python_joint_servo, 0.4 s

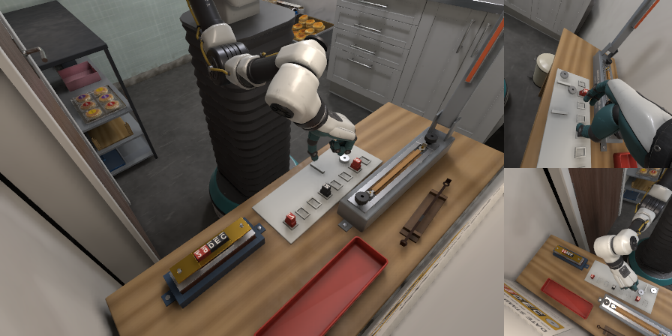R joints 43 9 74 43 -102 -61, 575 -198 97, -1 0 -100, 33 94 0, 46, tips 15 17 124, 23 78 126, 6 78 125, -10 40 66, -21 39 59. Torso joints 396. Base. Camera 848 -593 551, -57 38 -73, 62 78 -8
arm.servo_j([0.755, 0.152, 1.290, 0.758, -1.782, -1.062])
arm.gripper.move(0.046)
arm.move_thumb(0.015, 0.017, 0.124)
arm.move_index(0.023, 0.078, 0.126)
arm.move_middle(0.006, 0.078, 0.125)
arm.move_ring(-0.010, 0.040, 0.066)
arm.move_little(-0.021, 0.039, 0.059)
torso.move(0.396)
base.move(0.000, 0.000, 0.000)

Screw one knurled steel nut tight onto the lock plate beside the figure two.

arm.servo_j([0.857, -0.036, 1.125, 0.655, -1.880, -1.306])
arm.gripper.move(0.047)
arm.move_thumb(0.015, 0.016, 0.124)
arm.move_middle(0.006, 0.077, 0.125)
arm.move_ring(-0.010, 0.040, 0.067)
